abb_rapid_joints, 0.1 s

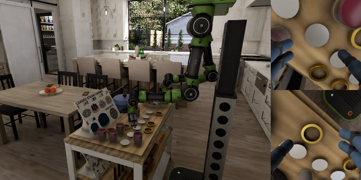R joints -20 -23 113 -36 -75 -110, 348 -190 949, -1 1 -100, -71 71 2, 76, tips 0 -47 146, 12 46 147, -12 46 147. L joints 15 -3 91 36 -72 110, 471 261 920, -1 1 -100, 65 -76 -2, 75, tips 0 46 146, 12 -46 147, -12 -46 147. Torso joints 828. Base. Camera 16 1293 1516, 36 -88 -29, -92 -38 0
T_ROB_R: MoveAbsJ [-19.5,-22.6,113.0,-36.0,-74.7,-110.5], vmax, fine, tool0;
T_ROB_R: g_MoveTo 76.3;
T_ROB_R: Set_thumb [0.0,-47.4,145.9];
T_ROB_R: Set_index [11.5,46.0,146.8];
T_ROB_R: Set_middle [-11.5,46.0,146.8];
T_ROB_L: MoveAbsJ [14.8,-3.1,91.2,36.4,-72.4,109.7], vmax, fine, tool0;
T_ROB_L: g_MoveTo 74.9;
T_ROB_L: Set_thumb [0.0,46.4,145.6];
T_ROB_L: Set_index [11.5,-45.6,146.9];
T_ROB_L: Set_middle [-11.5,-45.6,146.9];
Set_torso [827.9];
Set_base [0.0,0.0,0.0];

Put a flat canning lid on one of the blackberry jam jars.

T_ROB_R: MoveAbsJ [-19.5,-22.5,113.0,-36.0,-74.7,-110.5], vmax, fine, tool0;
T_ROB_R: g_MoveTo 76.5;
T_ROB_R: Set_thumb [0.0,-47.6,145.9];
T_ROB_R: Set_index [11.5,46.4,146.8];
T_ROB_R: Set_middle [-11.5,46.4,146.8];
T_ROB_L: MoveAbsJ [14.8,-2.0,83.4,38.1,-66.8,105.1], vmax, fine, tool0;
T_ROB_L: g_MoveTo 66.5;
T_ROB_L: Set_thumb [0.0,41.9,145.6];
T_ROB_L: Set_index [11.5,-41.9,146.9];
T_ROB_L: Set_middle [-11.5,-41.9,146.9];
Set_base [0.1,-0.1,0.0];
